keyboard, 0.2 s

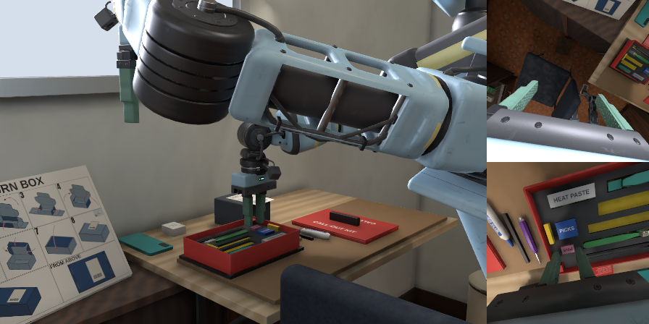R 24 368 1188, 0 100 0, -71 0 -70, 29. L -122 63 741, -1 100 0, 51 0 86, 110. Base. Camera 438, 0 19 98, 100 1 0

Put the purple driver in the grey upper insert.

R> d21 r15 w7
